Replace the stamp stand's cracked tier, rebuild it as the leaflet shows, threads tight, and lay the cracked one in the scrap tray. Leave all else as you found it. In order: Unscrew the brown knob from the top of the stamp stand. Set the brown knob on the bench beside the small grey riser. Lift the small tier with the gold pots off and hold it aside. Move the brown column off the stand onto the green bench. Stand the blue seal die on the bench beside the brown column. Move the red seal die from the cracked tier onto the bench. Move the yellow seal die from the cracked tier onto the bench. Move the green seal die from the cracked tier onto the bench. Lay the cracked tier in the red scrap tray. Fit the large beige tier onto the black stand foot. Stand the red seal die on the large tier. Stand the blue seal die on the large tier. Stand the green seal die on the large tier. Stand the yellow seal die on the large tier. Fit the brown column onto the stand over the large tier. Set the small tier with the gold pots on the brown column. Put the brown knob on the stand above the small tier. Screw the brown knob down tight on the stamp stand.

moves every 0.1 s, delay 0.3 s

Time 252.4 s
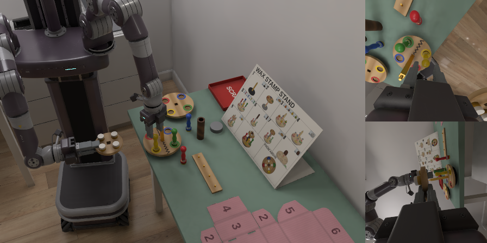C545 R423778496597500525500600502011e354715509 L473785518500600499430499428040e453665543

L499513501
L499512501
L499510502
L499506501
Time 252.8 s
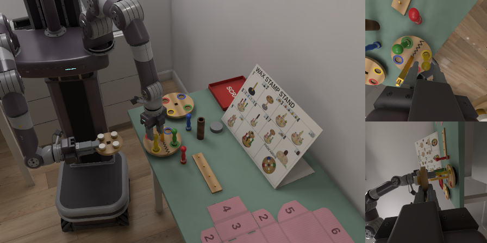C545 R423778496597500525500600502011e354715509 L473790519500600499430499428040e454668542

hold
hold
L499499501500500500460
L499499501
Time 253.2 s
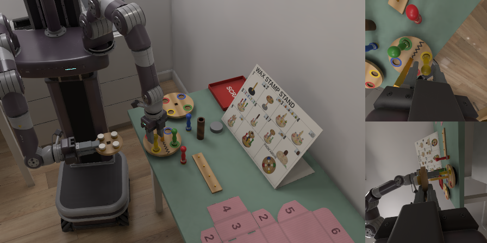C545 R423778496597500525500600502011e354715509 L473794519500600499430499428040e455672540

hold
hold
L499498501
L499495501
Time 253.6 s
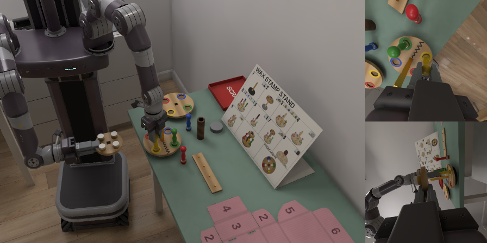C545 R423778496597500525500600502011e354715509 L473794519500600499430499428023e456672540

L499492500
L499487497
L500484492
L503485484
L507489476
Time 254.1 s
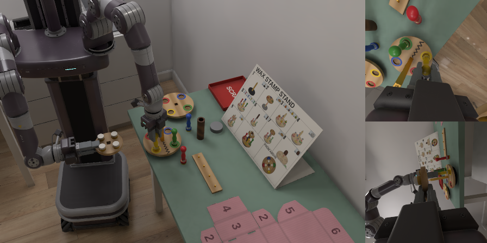C545 R423778496597500525500600502011e354715509 L473792518500600499430499428023e455671541

L514500474
L520511475
L523519482
L521523490
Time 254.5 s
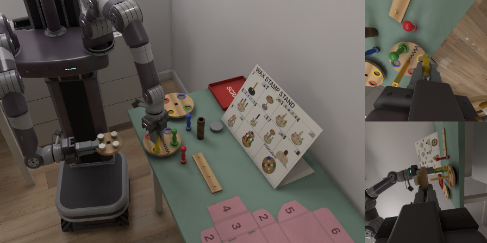C545 R423778496597500525500600502011e354715509 L476787510500600500430500428023e454669540

L515521496
L508516499
L503509501499500499500
L500504501
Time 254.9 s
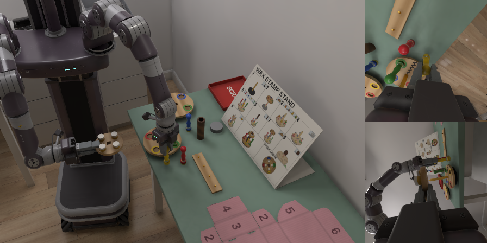C545 R423778496597500525500600502011e354715509 L485796503499600500430499428023e459681535

hold
hold
hold
L499499501500500500517
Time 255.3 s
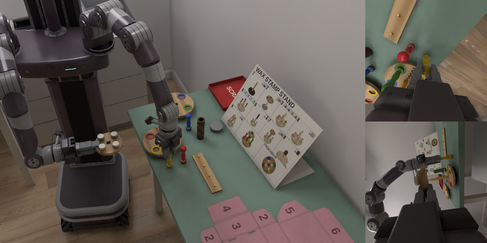C545 R423778496597500525500600502011e354715509 L487800503500600499430499428023e461686534

hold
hold
hold
L499497501
L499493501
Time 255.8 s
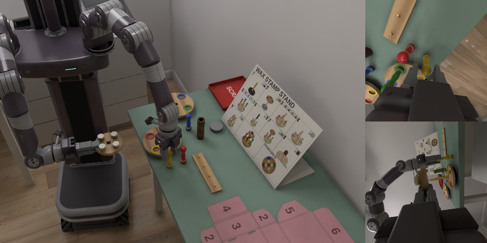C545 R423778496597500525500600502011e354715509 L487800503500600499430499428040e461686534

L499486501
L498479502
L499475505
L501474510
L503477520
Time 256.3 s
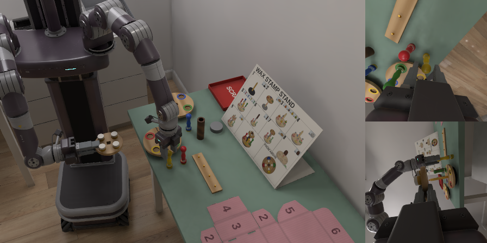C545 R423778496597500525500600502011e354715509 L487798503500600499430499428040e460684535

L505482531
L507488537
L507494539500499500500
L506498534
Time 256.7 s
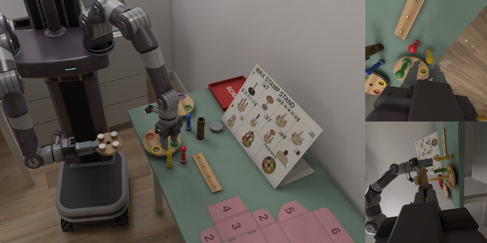C545 R423778496597499525500600502011e354715509 L488788507500600499430499428040e460674539

L504500525
L501500515
L500500506
hold
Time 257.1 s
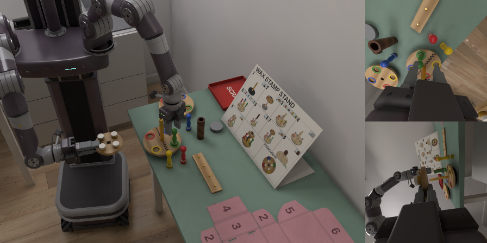C545 R423778496597500525500600502011e354715509 L491784522500600498431499428040e463668548

L499499501
hold
hold
L499501501
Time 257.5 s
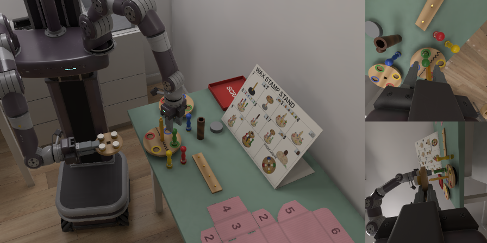C545 R423778496597500525500600502011e354715509 L492785526500600499431499428040e464668550

L499505501
L499509501
L499512501
L499514501
L499513501
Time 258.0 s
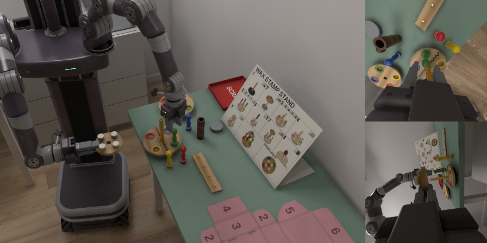C545 R423778496597500525500600502011e354715509 L492786526500600499431499428040e464669550

L499510502
L498506502
L498502501
hold
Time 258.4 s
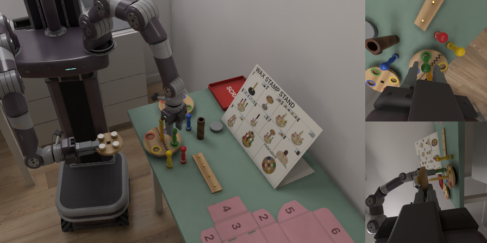C545 R423778496597500525500600502011e354715509 L492792526500600499431499428040e466673548

hold
L499499501500500500460
hold
hold
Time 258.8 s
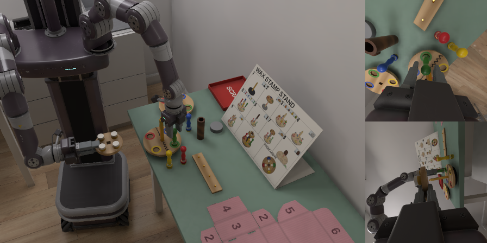C545 R423778496597500525500600502011e354715509 L491794526500600499431499428040e466675548

hold
L499497501
L499494501
L501489500
L503485498
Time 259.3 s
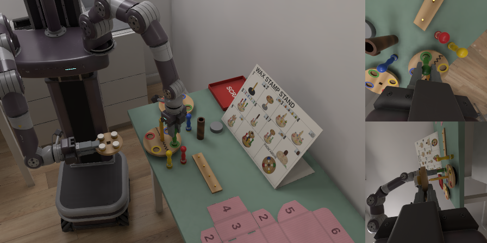C545 R423778496597500525500600502011e354715509 L491794526500600499431499428023e466675548

L509484495
L517486493
L522495496
L526506500
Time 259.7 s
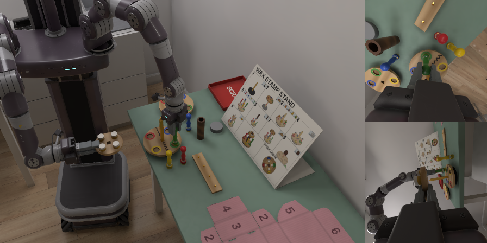C545 R423778496597500525500600502011e354715509 L492791526500600499431499428023e466672548

L525516506
L520522511499501499500
L512522511
L506518508
